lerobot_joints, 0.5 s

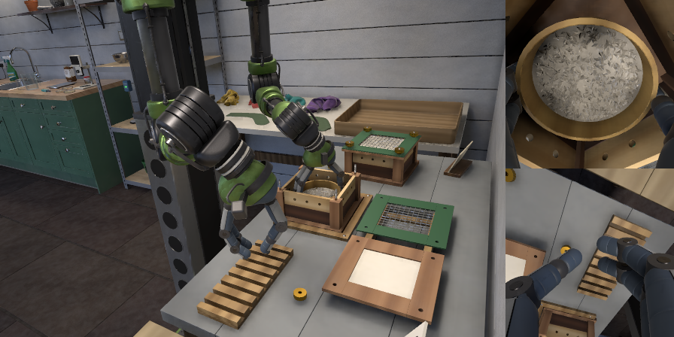R joints 39 -4 120 37 -97 124, 404 -399 200, 0 1 -100, -88 -48 0, 14, tips 0 -16 145, 12 15 146, -12 15 146. L joints -47 -14 106 -40 -93 -89, 328 55 59, 0 0 -100, 70 71 0, 113, tips 0 64 146, 12 -66 147, -12 -66 147. Torso joints 788. Base. Camera 702 -812 565, -52 75 -40, 84 53 -10
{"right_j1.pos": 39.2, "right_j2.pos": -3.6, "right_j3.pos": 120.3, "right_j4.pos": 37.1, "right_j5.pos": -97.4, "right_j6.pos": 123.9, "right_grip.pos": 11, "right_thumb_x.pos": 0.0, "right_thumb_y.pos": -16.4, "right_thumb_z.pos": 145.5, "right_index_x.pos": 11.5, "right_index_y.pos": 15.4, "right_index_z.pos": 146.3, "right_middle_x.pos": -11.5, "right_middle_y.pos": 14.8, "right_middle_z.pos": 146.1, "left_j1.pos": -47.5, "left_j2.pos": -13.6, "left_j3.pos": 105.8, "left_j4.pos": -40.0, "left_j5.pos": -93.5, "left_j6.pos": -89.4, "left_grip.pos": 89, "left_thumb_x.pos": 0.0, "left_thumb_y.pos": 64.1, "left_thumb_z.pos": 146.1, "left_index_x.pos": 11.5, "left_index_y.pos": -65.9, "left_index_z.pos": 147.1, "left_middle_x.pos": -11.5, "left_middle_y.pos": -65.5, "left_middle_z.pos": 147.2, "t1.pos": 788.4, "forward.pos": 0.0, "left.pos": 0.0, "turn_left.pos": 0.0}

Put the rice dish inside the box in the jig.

{"right_j1.pos": 39.1, "right_j2.pos": -3.6, "right_j3.pos": 120.2, "right_j4.pos": 37.1, "right_j5.pos": -97.4, "right_j6.pos": 123.9, "right_grip.pos": 11, "right_thumb_x.pos": 0.0, "right_thumb_y.pos": -16.3, "right_thumb_z.pos": 145.5, "right_index_x.pos": 11.5, "right_index_y.pos": 14.9, "right_index_z.pos": 146.2, "right_middle_x.pos": -11.5, "right_middle_y.pos": 14.9, "right_middle_z.pos": 146.1, "left_j1.pos": -47.5, "left_j2.pos": -13.6, "left_j3.pos": 104.4, "left_j4.pos": -39.9, "left_j5.pos": -92.3, "left_j6.pos": -88.4, "left_grip.pos": 95, "left_thumb_x.pos": 0.0, "left_thumb_y.pos": 68.7, "left_thumb_z.pos": 146.6, "left_index_x.pos": 11.5, "left_index_y.pos": -69.8, "left_index_z.pos": 147.8, "left_middle_x.pos": -11.5, "left_middle_y.pos": -69.4, "left_middle_z.pos": 147.8, "t1.pos": 788.4, "forward.pos": -0.1, "left.pos": 0.0, "turn_left.pos": 0.0}
